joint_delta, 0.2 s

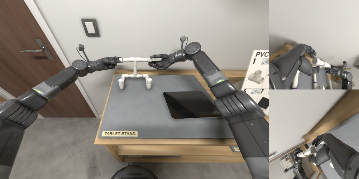R joints 86 28 -50 54 107 -71 91, 699 -103 142, -1 100 3, 48 3 -88, 44, tips 15 17 124, 24 76 125, 6 76 125, -10 40 66, -21 39 60. L joints 84 40 -70 71 139 -29 40, 698 97 141, 0 -100 4, -96 1 29, 43, tips 15 -18 124, 23 -76 125, 6 -76 125, -10 -40 66, -21 -40 59. Torso joints 177. Base. Head 0 35. Camera 169 0 410, 71 0 -71, 0 -100 0

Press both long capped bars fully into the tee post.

R499497499504497504505499t500499500i500500500r500500500l500500500 L502497496504495507507500t500500500m500500500l500500500 B500500500 E499501
